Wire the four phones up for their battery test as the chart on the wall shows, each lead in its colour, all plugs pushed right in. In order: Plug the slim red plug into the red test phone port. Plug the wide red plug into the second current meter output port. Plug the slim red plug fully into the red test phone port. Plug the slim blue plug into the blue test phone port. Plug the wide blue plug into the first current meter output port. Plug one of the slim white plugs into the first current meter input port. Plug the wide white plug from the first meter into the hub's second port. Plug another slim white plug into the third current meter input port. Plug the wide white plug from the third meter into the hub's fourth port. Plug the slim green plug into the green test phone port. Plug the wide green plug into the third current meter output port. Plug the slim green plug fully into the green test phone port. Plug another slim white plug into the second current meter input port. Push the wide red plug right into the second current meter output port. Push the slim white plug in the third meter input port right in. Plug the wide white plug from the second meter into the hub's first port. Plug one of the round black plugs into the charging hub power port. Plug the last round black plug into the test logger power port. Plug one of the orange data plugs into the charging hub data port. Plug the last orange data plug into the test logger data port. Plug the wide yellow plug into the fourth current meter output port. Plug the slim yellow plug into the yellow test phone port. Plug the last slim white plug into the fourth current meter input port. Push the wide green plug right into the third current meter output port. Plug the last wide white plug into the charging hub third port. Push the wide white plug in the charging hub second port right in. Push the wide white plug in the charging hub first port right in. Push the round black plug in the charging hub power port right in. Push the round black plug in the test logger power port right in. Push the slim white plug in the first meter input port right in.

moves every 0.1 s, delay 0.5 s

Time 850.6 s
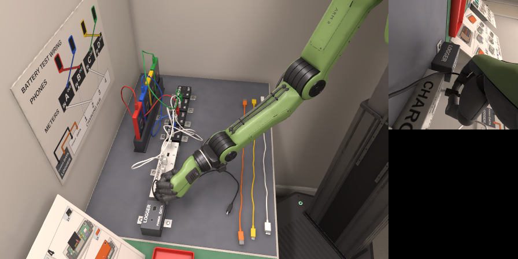C547 R471694379411542517479496402001t518535606i519556609m507545562r490543556e572635426

R500502500t502516491i503484490
R500502500t503518489i504482488
Rt503520488i504481486
Rt503521487i504480485
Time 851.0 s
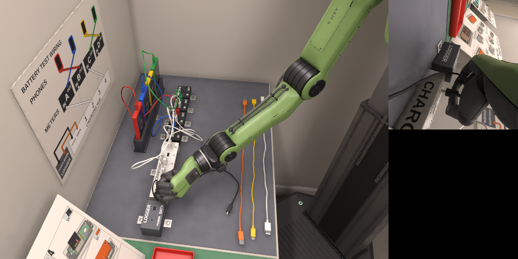C547 R471694379411542517479496402001t517535606i518556609m507545562r490543556e572635425

hold
hold
R500503501
R501504501
